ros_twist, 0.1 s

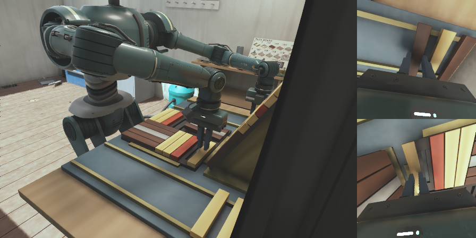R 471 -78 66, 0 2 -100, -100 1 0, 12. L 545 269 49, -1 0 -100, 100 0 -1, 27. Base. Camera 706 -634 436, -46 77 -43, 84 54 6

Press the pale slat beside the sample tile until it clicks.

right_twist: {linear: {x: -0.001, y: 0.002, z: -0.033}, angular: {x: -0.04, y: 0.02, z: 0.00}}
right_gripper: {position: 0.008}
left_twist: {linear: {x: 0.000, y: 0.000, z: 0.000}, angular: {x: 0.00, y: 0.00, z: 0.00}}
left_gripper: {position: 0.020}
cmd_vel: {linear: {x: 0.000, y: 0.000}, angular: {z: 0.00}}
